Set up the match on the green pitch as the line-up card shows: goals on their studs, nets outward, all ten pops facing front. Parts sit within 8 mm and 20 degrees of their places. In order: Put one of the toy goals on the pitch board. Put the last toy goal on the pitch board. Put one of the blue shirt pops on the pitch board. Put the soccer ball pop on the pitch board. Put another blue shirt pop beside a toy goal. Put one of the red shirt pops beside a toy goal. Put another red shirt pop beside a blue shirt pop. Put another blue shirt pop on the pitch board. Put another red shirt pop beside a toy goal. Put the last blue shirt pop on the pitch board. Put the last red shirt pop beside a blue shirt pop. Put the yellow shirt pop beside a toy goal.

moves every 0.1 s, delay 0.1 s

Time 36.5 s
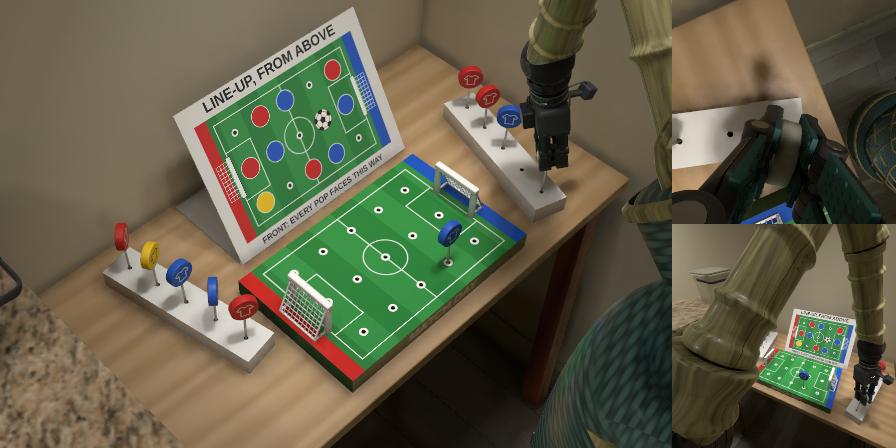C549 R597827573519598501506500400014e587663517

R487451494500491499500e510470463
R477455490500488500500e504474461
R465466485500488500500e496480465
R456477481500488499500e488487471
R451488479500488499500
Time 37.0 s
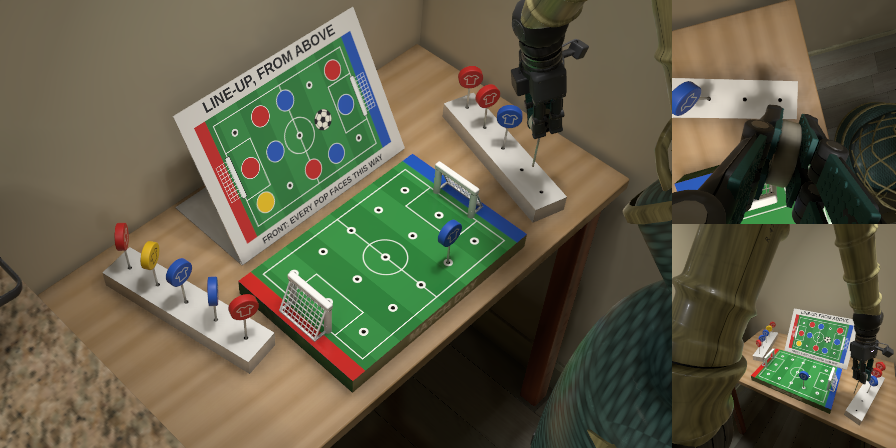C549 R585802568519598505525501403014e589647495

R449496479499488499500
R449499478499488500500
R449500478500488500500e482501485
R450502478500487500500e482502487
R450506479500487501500
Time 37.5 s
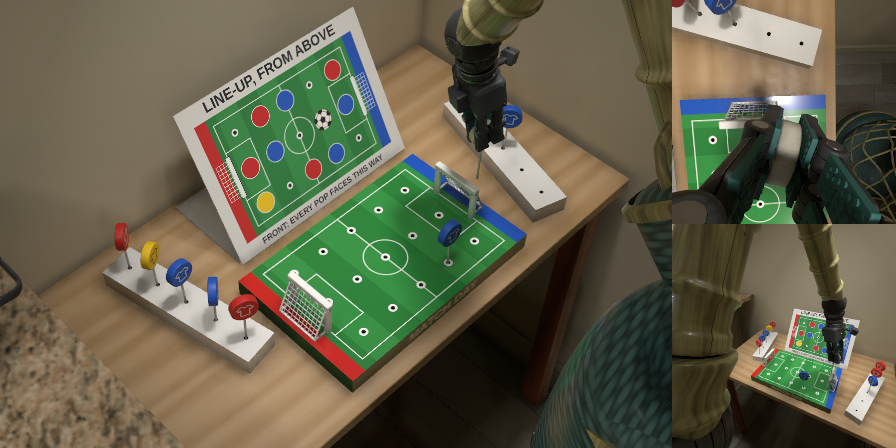C549 R557800556519598510547500412014e576648484

R453516480500488501500
R460528483499488500500
R472539488499488500500
R484543493500490501500
R494536497500494501500e483520517
